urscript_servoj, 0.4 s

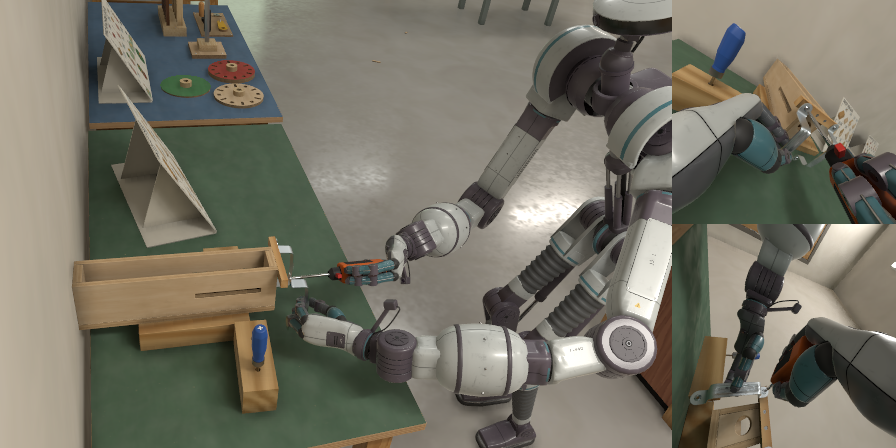R joints 38 1 -39 97 -26 -5 -27, 760 206 966, 99 9 -7, -4 87 49, 35, tips 22 32 153, 30 87 154, 5 88 154. L joints 58 45 -45 75 133 -28 -4, 851 224 895, 10 -95 -29, -99 -10 -1, 1, tips 21 -47 153, 29 -69 155, 6 -69 155. Torso joints 488. Base. Camera 1146 1197 1888, -26 -76 -60, -97 23 13
servoj([0.6616, 0.0243, -0.6728, 1.6848, -0.4559, -0.0848, -0.4703]) # right
rq_move(179) # right
set_thumb([0.022, 0.032, 0.153]) # right
set_index([0.030, 0.087, 0.154]) # right
set_middle([0.005, 0.088, 0.154]) # right
servoj([1.0148, 0.7808, -0.7858, 1.3016, 2.3252, -0.4915, -0.0659]) # left
rq_move(252) # left
set_thumb([0.021, -0.047, 0.153]) # left
set_index([0.029, -0.069, 0.155]) # left
set_middle([0.006, -0.069, 0.155]) # left
set_torso([0.488])
set_base([0.000, 0.000, 0.0000])

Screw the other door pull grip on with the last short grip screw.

servoj([0.6636, 0.0260, -0.6748, 1.6865, -0.4536, -0.0895, -0.4688]) # right
rq_move(211) # right
set_thumb([0.025, 0.069, 0.139]) # right
set_index([0.030, 0.061, 0.147]) # right
set_middle([0.006, 0.075, 0.150]) # right
servoj([1.0182, 0.7781, -0.7886, 1.3002, 2.3195, -0.4814, -0.0581]) # left
rq_move(255) # left
set_thumb([0.024, -0.069, 0.145]) # left
set_index([0.029, -0.051, 0.147]) # left
set_middle([0.006, -0.061, 0.151]) # left
set_base([0.000, 0.000, 0.0001])
